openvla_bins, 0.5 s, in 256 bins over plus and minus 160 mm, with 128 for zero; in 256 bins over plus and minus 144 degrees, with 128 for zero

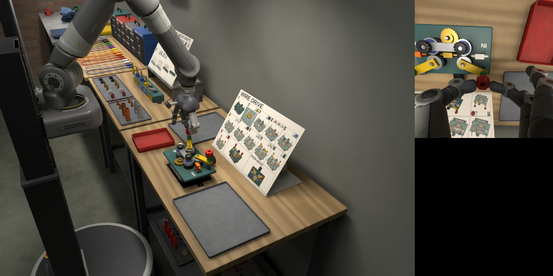R -81 -39 1428, -1 85 52, -45 -47 76, 23, tips 0 -26 158, 30 94 176, 0 20 160, -30 95 176. Base. Camera 863, 1 -85 -52

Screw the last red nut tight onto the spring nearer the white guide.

128 128 128 127 176 157 13 128 128 128 128 128 128 128 128 128 128 128 128 128 128 128
